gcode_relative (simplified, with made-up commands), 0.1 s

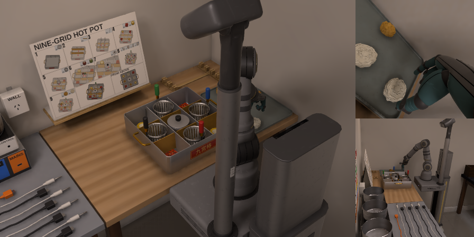R 278 -292 73, 0 -1 -100, 0 -100 1, 42, tips 13 2 104, 13 77 106, 5 37 63. Base. Camera -646 690 1109, 65 -44 -62, -58 -81 -3

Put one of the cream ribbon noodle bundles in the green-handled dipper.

G91 G1 X0.7 Y0.6 Z-9.9 A0.0 B0.0 C0.0 S40.1
M100 (thumb) 0.0 3.1 0.0
M100 (index) 0.0 -1.2 0.5
